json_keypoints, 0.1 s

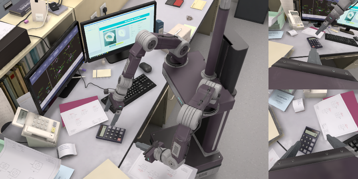R 541 -33 108, 44 10 -89, 6 -99 -8, 110. L 450 220 135, 45 -78 -43, -88 -47 -7, 0. Camera 714 1022 1522, -20 -64 -75, -95 32 -2
{"right": {"points": [488.0, -45.3, 214.9, 536.8, 31.3, 113.1, 544.4, -98.1, 102.5]}, "left": {"points": [395.8, 313.4, 186.7, 441.0, 215.0, 134.1, 458.6, 224.3, 135.5]}}

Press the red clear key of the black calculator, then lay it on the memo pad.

{"right": {"points": [495.7, -14.3, 205.5, 558.3, 47.5, 101.1, 546.8, -82.0, 98.5]}, "left": {"points": [421.5, 295.4, 176.8, 460.0, 196.1, 120.5, 478.1, 204.5, 121.7]}}
